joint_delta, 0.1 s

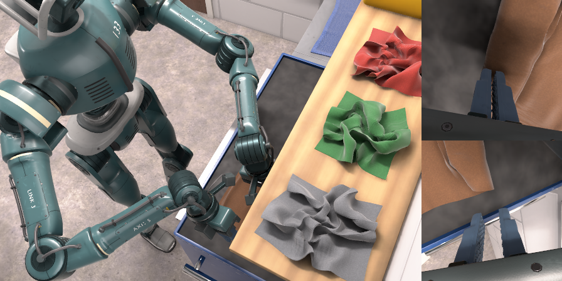R joints 71 44 -73 105 54 -82 -31, 547 -188 477, 47 -1 -88, 88 0 47, 19. L joints 71 1 -73 63 52 -87 -32, 579 -28 427, 28 0 -96, -96 0 -28, 4. Torso joints 498. Base. Camera 736 -403 1417, -34 39 -86, 86 49 -12

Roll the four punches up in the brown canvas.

L500491502476507502486503 B500500500
